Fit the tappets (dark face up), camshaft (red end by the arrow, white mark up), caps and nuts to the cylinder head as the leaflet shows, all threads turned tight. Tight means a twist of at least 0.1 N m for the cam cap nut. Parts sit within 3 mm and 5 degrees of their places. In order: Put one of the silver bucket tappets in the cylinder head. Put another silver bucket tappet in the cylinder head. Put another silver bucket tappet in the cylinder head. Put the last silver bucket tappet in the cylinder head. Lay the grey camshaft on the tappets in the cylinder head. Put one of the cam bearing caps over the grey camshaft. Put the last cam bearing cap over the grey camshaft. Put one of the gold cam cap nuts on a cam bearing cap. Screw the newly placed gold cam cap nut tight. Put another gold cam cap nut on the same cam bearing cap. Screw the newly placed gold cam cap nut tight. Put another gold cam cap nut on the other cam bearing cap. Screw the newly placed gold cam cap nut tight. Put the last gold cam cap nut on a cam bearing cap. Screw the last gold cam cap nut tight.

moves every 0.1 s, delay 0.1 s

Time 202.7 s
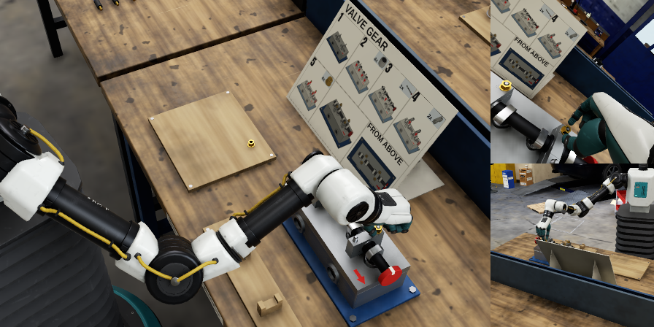C550 R570763433507600504587492549008t515530625i515563626m506543574r490541566l479539560e473740396

hold
hold
hold
R498498499500496499500
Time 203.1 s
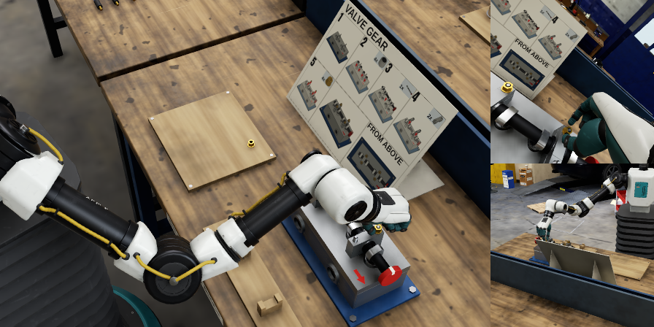C550 R570763433507600504587492549008t515530625i515563626m506543574r490541566l479539560e473740396

R498498499500492499500
R498498499500490499500
R499498500500490500500
hold
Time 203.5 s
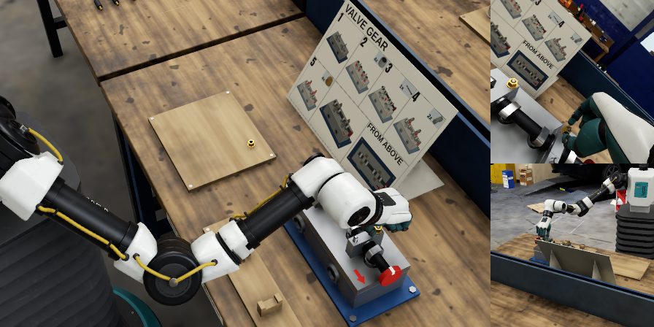C550 R570763433507600505581491559008t515531625i515563626m506543574r490541566l479539560e473739394

R499498500500497500500
hold
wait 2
Rt500505500i501494500
hold
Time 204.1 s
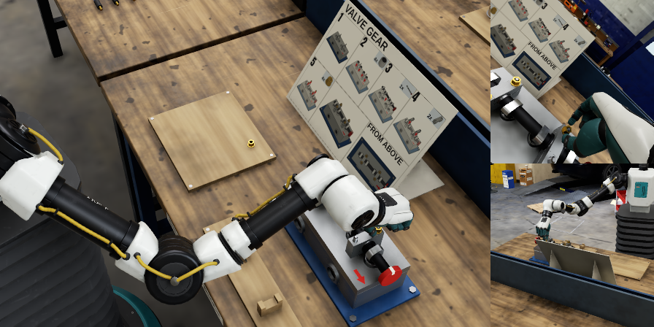C550 R570763433507600505579491561008t515531625i515563626m506543574r490541566l479539560e474738394

Rt500505500i501494500
Rt500502499
Rt501512496i502488496m500500499r500500499l500501499
Rt502523491i504477490m500500497r500500497l501500497
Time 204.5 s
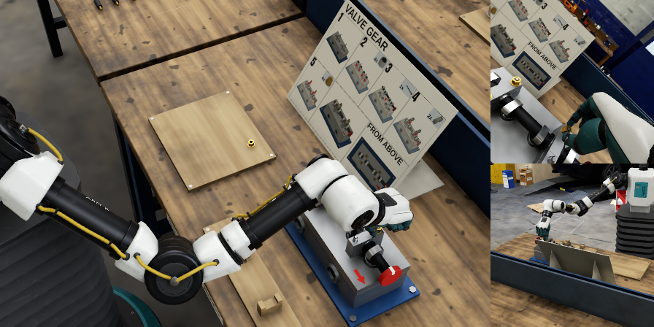C550 R570763433507600505579491561001t516534624i516557626m506543573r490541565l479539559e474738394

Rt503530487i505470485
Ri506472486m500500497r500500497l501501497
R498498501500504500500t503530487i506472486m500500497r500500497l501501497
R498498501500512500500m500500497
R498498501500518500500m500500497r500500497l500500498
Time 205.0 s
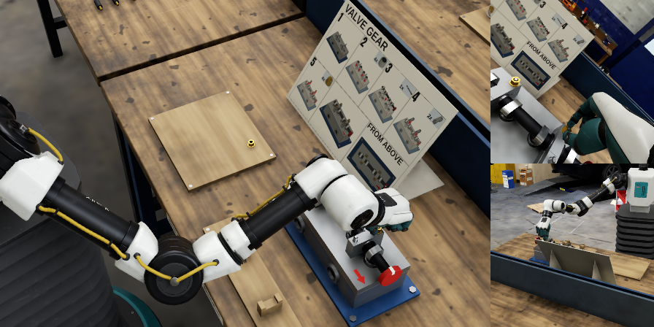C550 R570763433507600505583491555000t516535624i516557626m506544569r490540561l479540555e473739395

R498498501500521500500
R498498501500521499500t504529487m500500497r500501497l500500498
R499498501500521499500
R499498500500520500500
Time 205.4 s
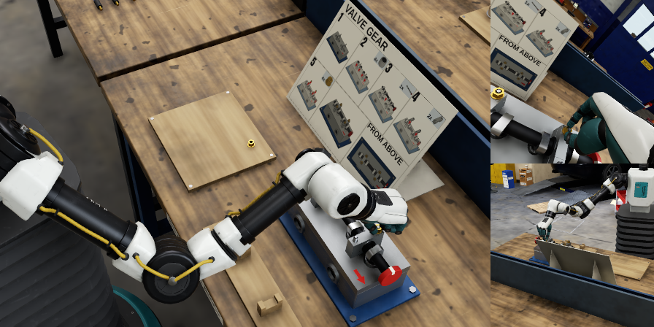C550 R570763433509600503595491531000t512536624i516557625m506544566r490541558l479540553e471744398

R499498500500520500500t508529487m500500497r500501498l500501499
R499498500499520500500
R499498500499520500500
R498498500499519500500t511529487m500501498r499501499l500501499
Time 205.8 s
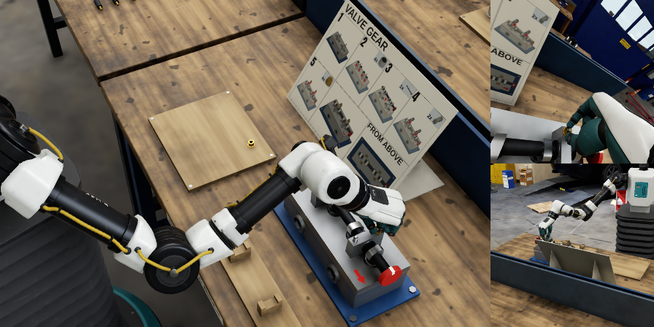C550 R570763434509600501600491505000t509536624i516556625m506544564r490542557l478541552e471746406

R498498499500519500500
R498498499500518500500
R498497499499518500500t514529487
R498497499499517500500
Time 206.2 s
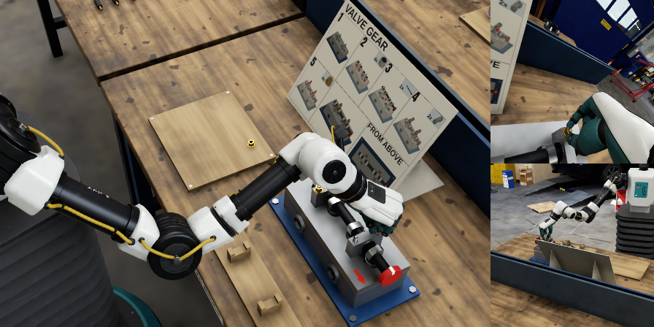C550 R570763434509600499598491481000t507536623i517555625m506545562r490543556l478542551e471747414

R498497499499516500500t517529487
R498497499500515500500
R497497499500515500500
R497498499500514500500
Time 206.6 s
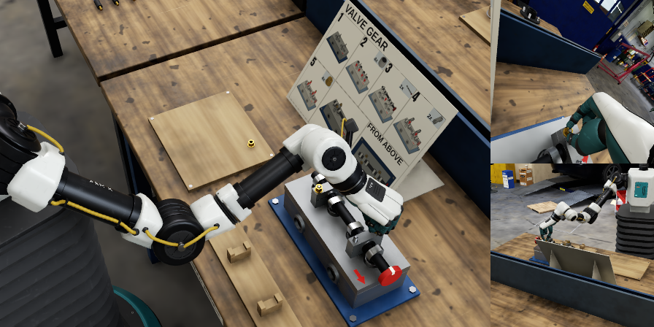C550 R570763434508600497592491462000t507536623i517555625m506545562r490543556l478542551e472746420

R497498499499513500500t519530487i505475487
R497497499499510500500
Rt520530486
hold
